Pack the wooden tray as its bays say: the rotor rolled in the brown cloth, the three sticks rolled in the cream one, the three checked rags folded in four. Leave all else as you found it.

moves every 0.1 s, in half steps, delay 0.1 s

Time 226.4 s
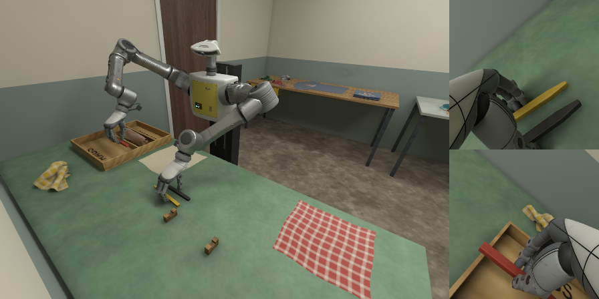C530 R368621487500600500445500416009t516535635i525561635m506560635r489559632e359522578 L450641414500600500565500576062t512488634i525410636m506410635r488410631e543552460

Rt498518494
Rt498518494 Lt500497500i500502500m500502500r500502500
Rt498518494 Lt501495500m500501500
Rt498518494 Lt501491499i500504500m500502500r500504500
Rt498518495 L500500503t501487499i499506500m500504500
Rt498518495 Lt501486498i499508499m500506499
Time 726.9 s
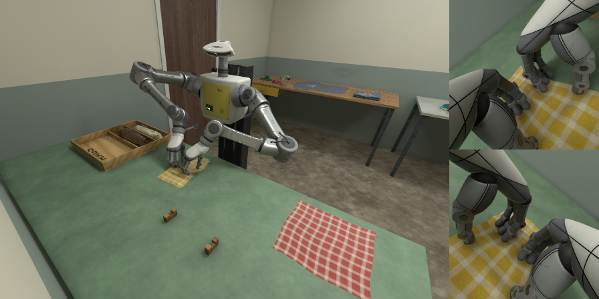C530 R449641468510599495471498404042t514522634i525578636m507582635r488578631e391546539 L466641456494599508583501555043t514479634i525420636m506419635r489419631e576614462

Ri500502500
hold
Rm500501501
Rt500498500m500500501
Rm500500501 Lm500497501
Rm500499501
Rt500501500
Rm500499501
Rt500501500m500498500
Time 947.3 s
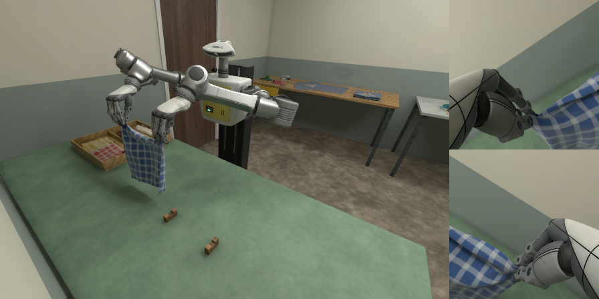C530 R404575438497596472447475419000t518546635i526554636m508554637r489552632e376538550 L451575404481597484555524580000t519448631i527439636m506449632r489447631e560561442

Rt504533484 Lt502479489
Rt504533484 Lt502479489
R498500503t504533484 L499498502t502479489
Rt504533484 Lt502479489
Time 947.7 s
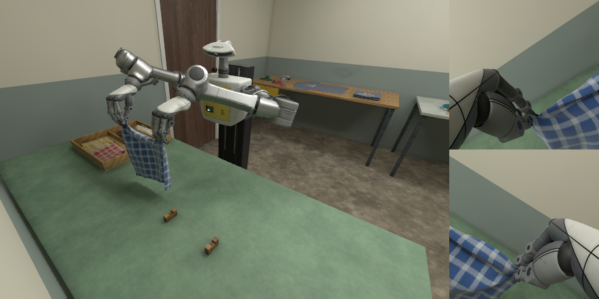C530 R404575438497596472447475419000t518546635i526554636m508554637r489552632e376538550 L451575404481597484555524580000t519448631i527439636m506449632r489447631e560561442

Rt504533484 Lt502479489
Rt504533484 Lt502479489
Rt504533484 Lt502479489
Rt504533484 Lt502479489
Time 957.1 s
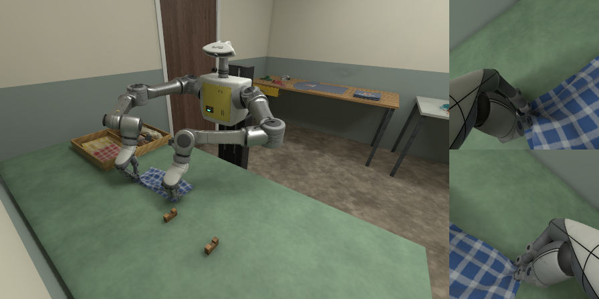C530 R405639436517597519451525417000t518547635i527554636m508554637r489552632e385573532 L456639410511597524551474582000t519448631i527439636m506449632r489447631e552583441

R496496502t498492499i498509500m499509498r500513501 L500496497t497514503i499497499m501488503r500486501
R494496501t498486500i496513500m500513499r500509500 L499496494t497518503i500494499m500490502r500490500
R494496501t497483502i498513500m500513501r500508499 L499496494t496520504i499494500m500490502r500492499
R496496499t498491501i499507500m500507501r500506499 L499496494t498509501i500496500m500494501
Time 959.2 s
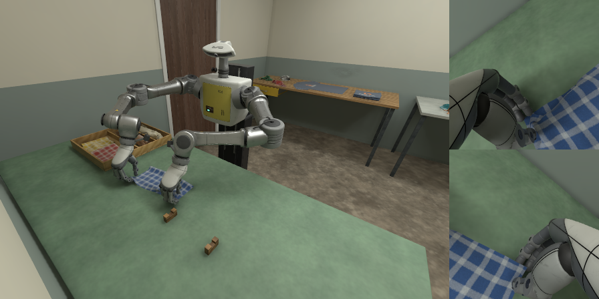C530 R402638434515598516450521416019t516533634i525568635m506568635r489569631e385572532 L455638405509598520552478583019t516467634i525432635m507432635r489432631e551583441

R489496494491500505500 L494498485490500507500
R489496494490500507500 L494498488490500507500
R491494495490500507500 L496496489490500507500
R491492495490500507500 L496490489490502507500
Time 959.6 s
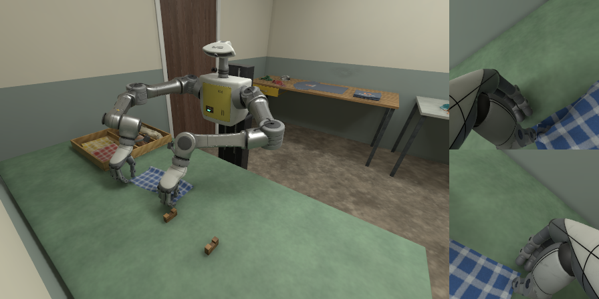C530 R399638431510599509449513415019t516533634i525568635m506568635r489569631e384572533 L454638401504599513553487584019t516467634i525432635m507432635r489432631e552585441

R491484495488502509500 L497482490488502506500
R492474497488506509500 L499474492487502507500
R497466500488508509500 L501466496488502509500e514490501
R501462506491510508500 L506462499490502507500
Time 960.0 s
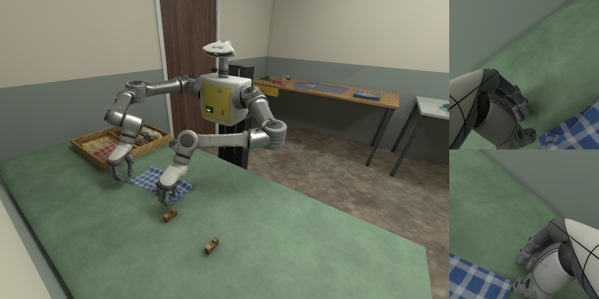C530 R397634430504600500447503416019t516533634i525568635m506568635r489569631e383569534 L453634398499600504554497584019t516467634i525432635m507432635r489432631e554585441

R507460510494514505500 L510460503492504504500
R513460515495516504500 L514458505495504504500
R523456520496516505500 L518456509495504504500
R528452526498518503500 L522454514495504504500
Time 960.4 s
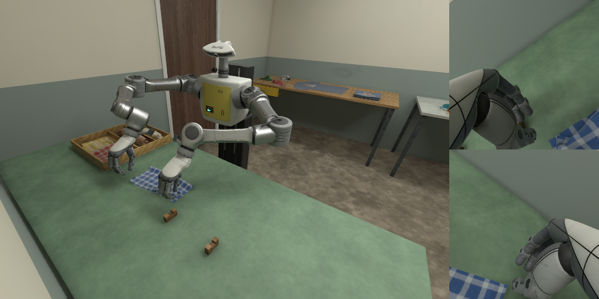C530 R399626431500600495438496422019t516533634i525568635m506568635r489569631e383562535 L455626398495600499556503582019t516467634i525432635m507432635r489432631e559581442

R536448532498518503500 L529450518498504503500
R537450534498516503500 L530450520498504503500
R526468525499510502500 L519466515
hold
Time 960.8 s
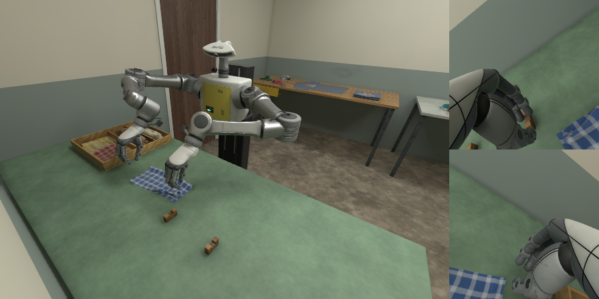C530 R406616437497600492429492430019t516533634i525568635m506568635r489569631e384553535 L461616401493600496559508581019t516467634i525432635m507432635r489432631e567576443

hold
hold
hold
hold
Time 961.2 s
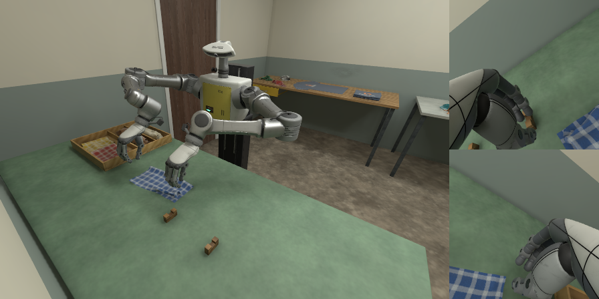C530 R406616437497600493429493430019t516533634i525568635m506568635r489569631e384552535 L461616401493600496559507581019t516467634i525432635m507432635r489432631e567576443

R502496504 L502494504
R503496502 L502496504
hold
hold
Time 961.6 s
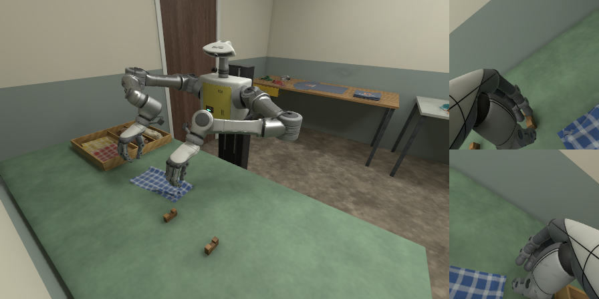C530 R407616438497600493429493430019t516533634i525568635m506568635r489569631e384552535 L461616401493600496559507581019t516467634i525432635m507432635r489432631e568576443

hold
B502504500
B506515500
B512530499
B517540499
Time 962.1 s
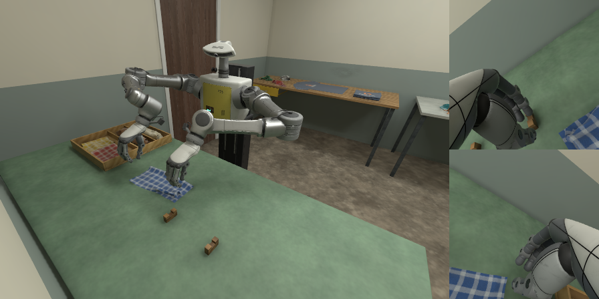C530 R408615436497600492429493430019t516533634i525568635m506568635r489569631e386552533 L462615400493600496559507581019t516467634i525432635m507432635r489432631e569576441

B518543499
L503500500 B516538500
B511527500
B505512500
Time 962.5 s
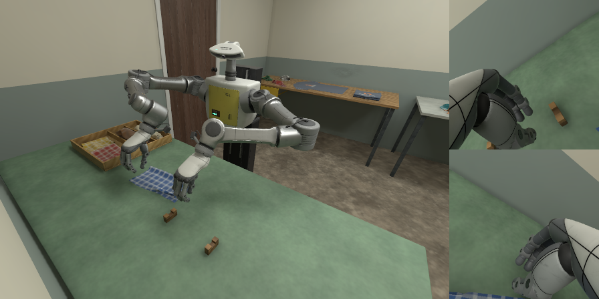C530 R418616419497600493429493430019t516533634i525568635m506568635r489569631e395552517 L473617383493600497559507581019t516467634i525432635m507432635r489432631e578576425

hold
hold
hold
hold
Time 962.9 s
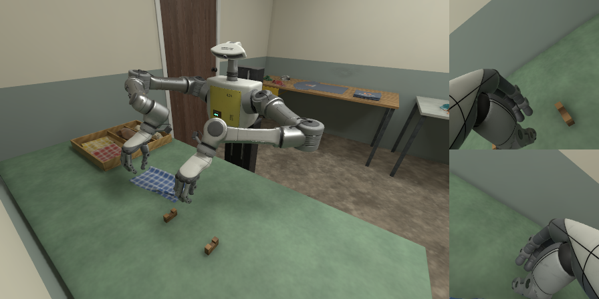C530 R419615418497600493429493430019t516533634i525568635m506568635r489569631e397552515 L473615382493600496559507580019t516467634i525432635m507432635r489432631e580575422

hold
hold
hold
R505500509500514500500t500498500i500502500m500502500r500502500 L529484508497500500500t500502500i500498500m500497500r500497500
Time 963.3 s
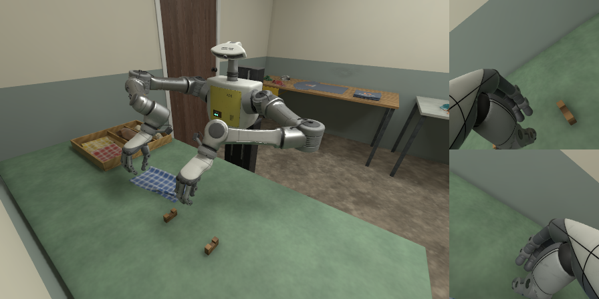C530 R420616417497600493429493430019t516533634i525568635m506568635r489569631e397552515 L474616381493600497559507581019t516467634i525432635m507432635r489432631e580576423

R513504515501526498500 L561474509497502500500
R519504517501532498500t499495500i500505500m500505500r500505500 L575468510497502500500t499504500i500496500m500496500r500496500
R517506518503532500500t500498500i500501500m500502500r500501500 L573468511497502500500t500502500i500498500m500498500r500498500
R512508517503532500500t499496500i500504500m500504500r500503500 L567468511496502499500t499505500i500495500m500496500r500496500
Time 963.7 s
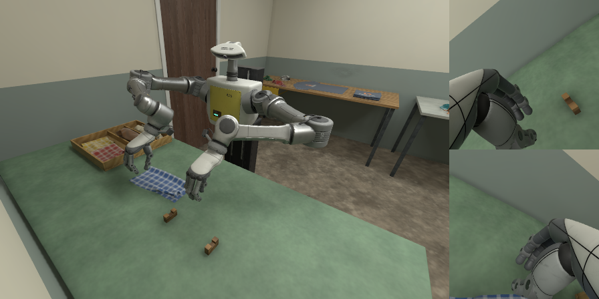C530 R422616419497600494419494442024t515531634i525571635m506571635r489572631e400551512 L484612382493600495560509580024t515469634i525430635m507429635r489428631e590572426

R511508516503532500500t500499500i500501500m500501500r500501500 L564472512496504499500t500502500i500498500m500498500r500498500
R512508514503532500500t499496500i500505500m500504500r500505500 L561474512t499504500i500496500m500496500r500496500
R513508515503530500500t500499500i500501500m500501500r500501500 L559474512497502500500t500502500i500498500m500498500r500498500
R513508515500530500500t499496500i500504500m500504500r500504500 L556476513496502502500t499505500i500495500m500495500r500496500
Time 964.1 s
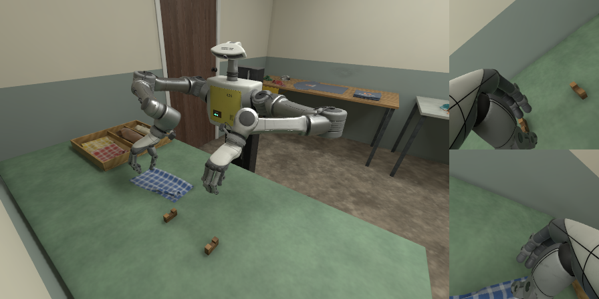C530 R424619422496600496407495463030t515528634i525574635m506574635r489575631e406552508 L498606384492599492561512578031t515473634i525426635m507425635r489425631e604565433

R513508515500532500500t500499500i500501500m500501500r500501500 L552478515496502502500t500502500i500498500m500498500r500499500
R511508516503532500500t499496500i500504500m500504500r500504500 L549480515497502500500t499504500i500496500m500496500r500496500
R511510516503532500500t500499500i500501500m500501500r500501500 L547482514t500502500i500499500m500499500r500498500
R511510516501532498500t499496500i500504500m500504500r500504500 L547482514499502502500t499505500i500496500m500496500r500495500
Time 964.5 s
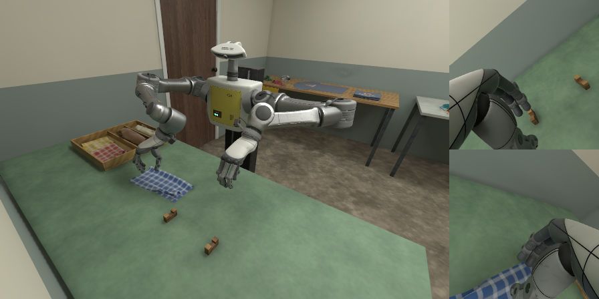C530 R427621425496600498401496485037t514525634i525577636m506577635r489578631e411554504 L509602386491599488562515577039t514477634i525421635m507421635r488421631e615559441

R511510516500532500500t500499500i500501500m500501500r500501500 L545482514498502503500t500502500i500499500m500499500r500498500
R511510516502530501500t499496500i500504500m500504500r500504500e536500480 L543482516t499504500i500496500m500496500r500496500
R512512514503530500500t500499500i500501500m500501500r500501500e536496482 L542484515499502502500t500501500i500499500m500498500r500499500
R510512513501532498500t499496500i500504500m500504500r500504500e536498482 L540486513499502502500t499504500i500495500m500495500r500496500
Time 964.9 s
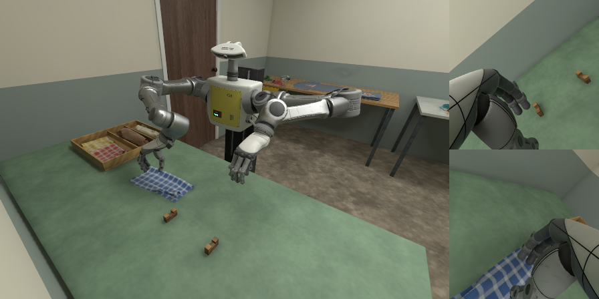C530 R430623428496600500400496509043t514522634i525581636m506581635r489581631e416555500 L519598389489599487563517576047t513481634i525418635m507418635r488417631e623551450

R509514515500532500500t500499500i500501500m500501500r500501500e533504483 L537486514497502500500t500501500i500499500m500499500r500499500
R509512515500532500500t499496500i500504500m500504500r500504500e533504483 L536486515497502500500t499504500i500496500m500496500r500496500
R507512513501530498500t500499500i500501500m500501500r500501500e533504483 L533488516498500503500t500501500i500499500m500499500r500499500
R507514513501530498500t499496500i500504500m500504500r500504500 L531490516498500503500t499504500i500496500m500496500r500496500
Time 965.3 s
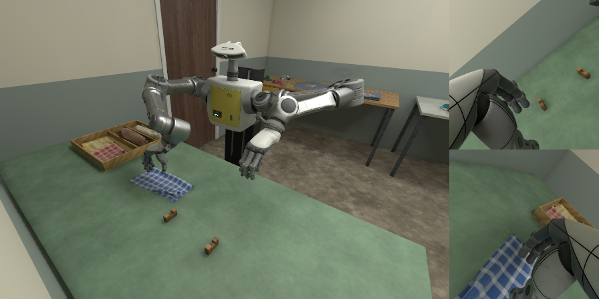C530 R432626430496600501405496532049t513519634i525584636m506584635r489584631e423555497 L527596391488598485564519575053t513484634i525415635m507414635r488414631e628544460

R509512512500528500500t499493500i500506500m500506500r500506500 L526492515499502502500t499505500i500495500m500496500r500495500
R505508509500518500500t498490500i500509500m500509500r500509500 L515494509r500496500
Rt498489500i500510500m500510500r500510500
Rt499492500i500508500m500508500r500508500 L500498503
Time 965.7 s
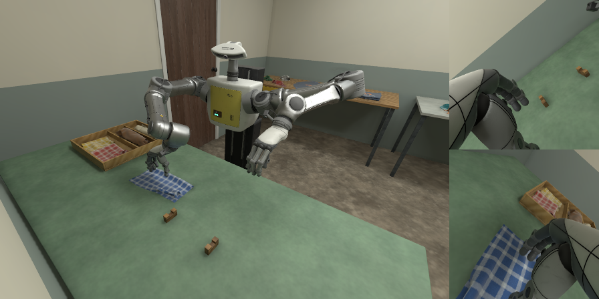C530 R434629432497600502413497549064t512511634i525591636m506591635r489591631e426557495 L533594394487598484564521574063t512489634i525409635m507410635r488409631e631539467

Rr500505500
R500498503500500500500
hold
hold
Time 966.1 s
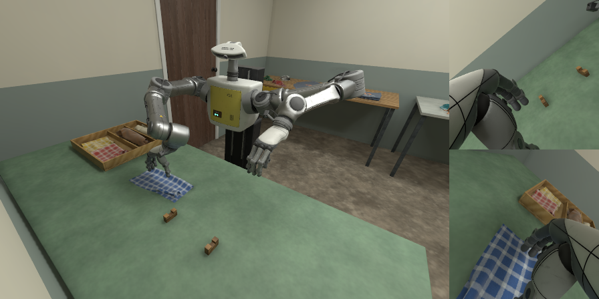C530 R434629432497600502413497550079t511503634i525599636m506599635r489600631e426558495 L533594394487598485564520574064t512489634i525409635m507409635r488409631e631539467

L499500502
hold
hold
hold
R499514504
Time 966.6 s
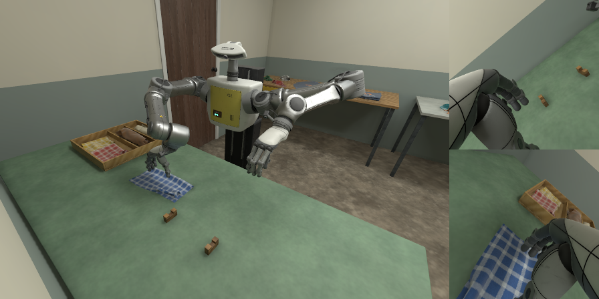C530 R434629432497600502413497550079t511503634i525599636m506599635r489600631e426558495 L533595393487598485564520574064t512489634i525409635m507409635r488409631e631539467

R499532502500500497500
R499536502
R499530502498500499500
R500522503
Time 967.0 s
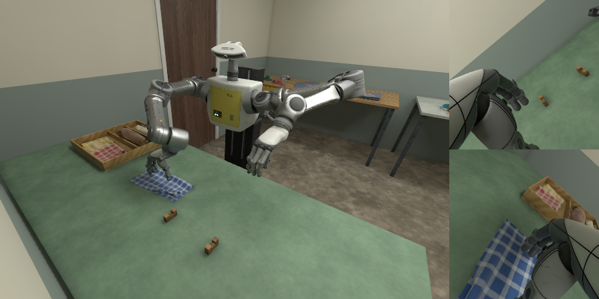C530 R433635432498600502413498550079t511503634i525599636m506599635r489600631e426561495 L533595393487598485564520574064t512489634i525409635m507409635r488409631e631539467

R500516503498500499500
R499512504
R498512503
R498510503
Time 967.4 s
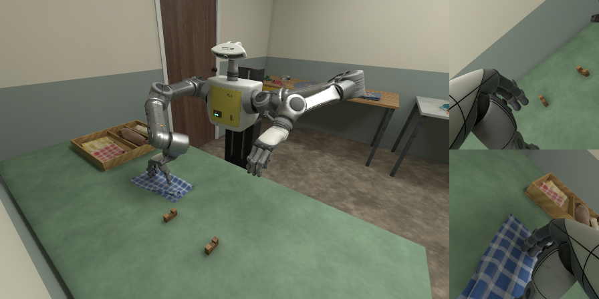C530 R434639432499600501413498550079t511503634i525599636m506599635r489600631e426564494 L533595393487598485564520574064t512489634i525409635m507409635r488409631e631539467

R500508503
R500504503
R500504503
hold
